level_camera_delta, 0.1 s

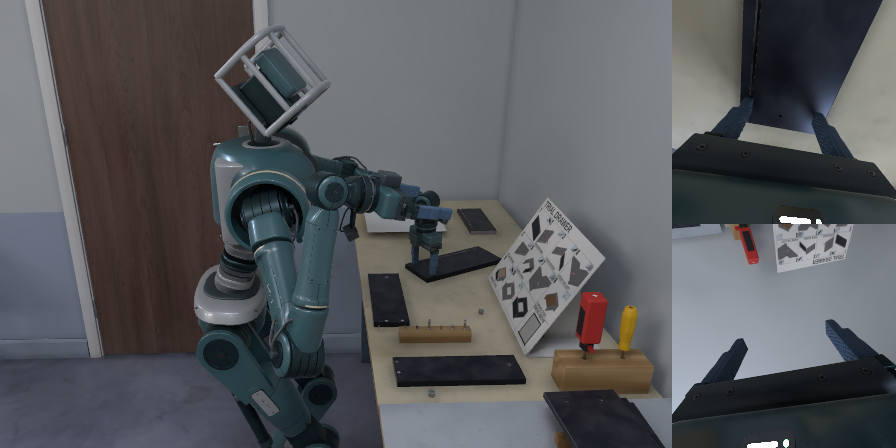R 170 369 1054, 90 23 37, -36 -5 93, 110. L 268 801 1686, 0 100 0, 46 0 -89, 84. Base. Camera 829, 0 36 93, 100 1 0

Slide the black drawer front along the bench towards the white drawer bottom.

R502500501500500500500 L499511534499510501501 B500500500
